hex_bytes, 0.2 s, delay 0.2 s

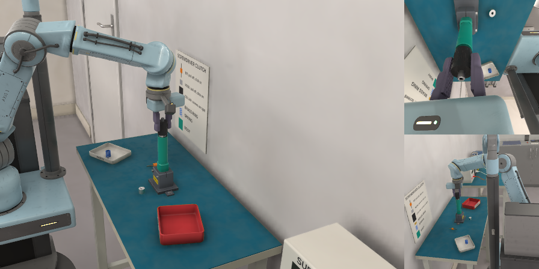R -109 466 1083, 0 100 0, -79 0 -61, 27. Base. Camera 669, 1 41 91, 100 -3 0

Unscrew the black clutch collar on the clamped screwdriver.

80A8037FF8027FC70EFFF800800800
